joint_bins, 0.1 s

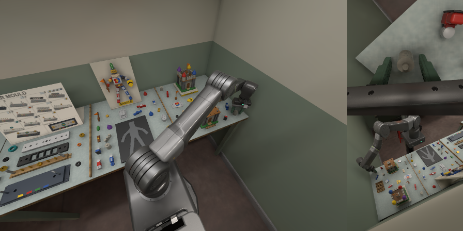R joints 67 79 29 0 71 -33, 284 -710 30, 0 0 -100, 57 82 -1, 50. Torso joints 487. Base. Camera -99 -34 743, 58 -25 -77, -39 -92 0

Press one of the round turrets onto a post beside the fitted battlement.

128 128 128 128 128 128 116 128 128 128 128
